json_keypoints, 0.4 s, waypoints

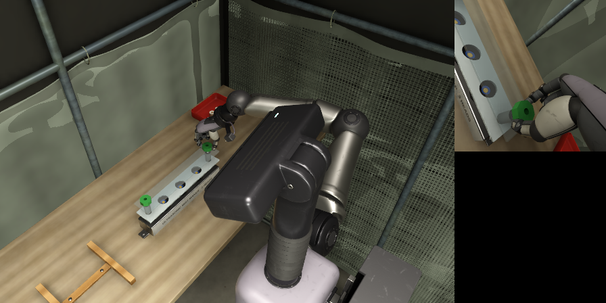R 490 -295 132, -1 -1 -100, 93 37 -1, 14, tips 12 22 104, 13 58 105, 6 38 53, -8 36 47. Base. Camera -101 347 977, 44 -55 -71, -79 -62 -1
{"arm": {"points": [491.8, -293.6, 252.1, 474.7, -300.9, 132.4, 506.2, -288.4, 131.9], "thumb": [12.2, 21.6, 104.3], "index": [13.4, 58.0, 105.5], "middle": [5.7, 38.1, 52.9], "ring": [-8.3, 36.1, 47.2]}, "base": [0.0, 0.0, 0.000]}

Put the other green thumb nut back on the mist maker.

{"arm": {"points": [490.4, -295.4, 251.9, 482.0, -289.8, 132.0, 498.9, -300.4, 131.9], "thumb": [16.2, 37.6, 99.3], "index": [15.5, 39.1, 99.5], "middle": [5.7, 38.2, 52.9], "ring": [-8.3, 36.2, 47.2]}, "base": [0.0, -0.3, 0.000]}
